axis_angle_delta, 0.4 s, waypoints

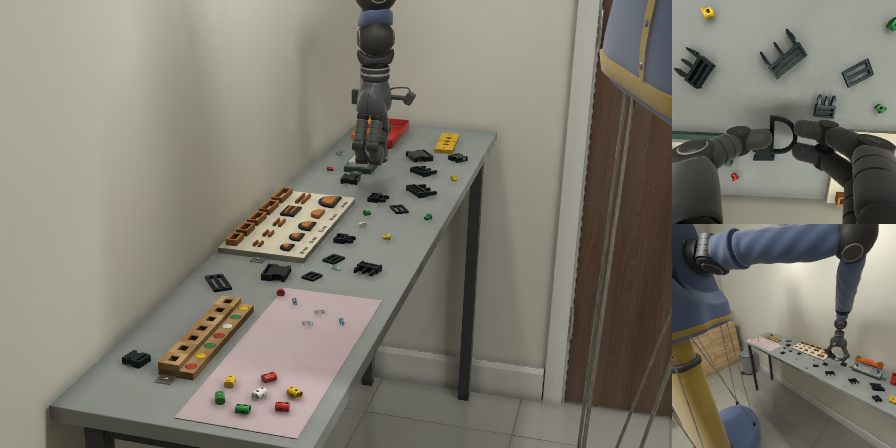R 424 -805 63, -1 -1 -100, 36 93 -1, 24, tips 0 -26 159, 15 20 160, -15 21 160. Base. Camera 648 1337 722, -6 -93 -35, -100 6 1

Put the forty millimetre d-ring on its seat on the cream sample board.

position: 5.6 7.7 0.0; rotation: 0.00 -0.02 -1.00 36.3; gripper: 0.9; thumb: 0.0 0.7 -0.3; index: 0.0 -0.4 -0.2; middle: 0.0 -0.4 -0.1
base: 0.0 0.0 0.0
